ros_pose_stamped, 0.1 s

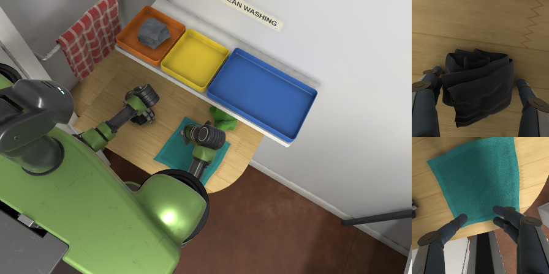R 400 -119 148, 0 0 -100, -21 -98 0, 45, tips 0 -32 146, 12 30 147, -12 30 147. L 451 196 20, 0 0 -100, -3 100 0, 126, tips 0 75 145, 12 -74 147, -12 -74 146. Base. Camera 15 -260 1284, 37 9 -93, 50 -86 11
right_pose: {position: {x: 0.4003, y: -0.1191, z: 0.1478}, orientation: {x: -0.994, y: 0.105, z: 0.000, w: 0.001}}
right_gripper: {position: 0.0447}
right_thumb: {thumb_x: 0.0000, thumb_y: -0.0317, thumb_z: 0.1456}
right_index: {index_x: 0.0115, index_y: 0.0300, index_z: 0.1466}
right_middle: {middle_x: -0.0115, middle_y: 0.0302, middle_z: 0.1468}
left_pose: {position: {x: 0.4506, y: 0.1960, z: 0.0202}, orientation: {x: 0.016, y: -1.000, z: 0.000, w: 0.001}}
left_gripper: {position: 0.1261}
left_thumb: {thumb_x: 0.0000, thumb_y: 0.0749, thumb_z: 0.1451}
left_index: {index_x: 0.0115, index_y: -0.0741, index_z: 0.1466}
left_middle: {middle_x: -0.0115, middle_y: -0.0742, middle_z: 0.1465}
base: {forward: 0.0000, left: 0.0000, turn_left: 0.000}

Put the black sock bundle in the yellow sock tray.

right_pose: {position: {x: 0.4004, y: -0.1192, z: 0.1477}, orientation: {x: -0.994, y: 0.105, z: 0.000, w: 0.001}}
right_thumb: {thumb_x: 0.0000, thumb_y: -0.0318, thumb_z: 0.1456}
right_index: {index_x: 0.0115, index_y: 0.0303, index_z: 0.1467}
right_middle: {middle_x: -0.0115, middle_y: 0.0305, middle_z: 0.1468}
left_pose: {position: {x: 0.4503, y: 0.1962, z: 0.0171}, orientation: {x: 0.016, y: -1.000, z: 0.000, w: 0.001}}
left_index: {index_x: 0.0115, index_y: -0.0737, index_z: 0.1465}
left_middle: {middle_x: -0.0115, middle_y: -0.0734, middle_z: 0.1461}
base: {forward: 0.0001, left: 0.0000, turn_left: 0.000}
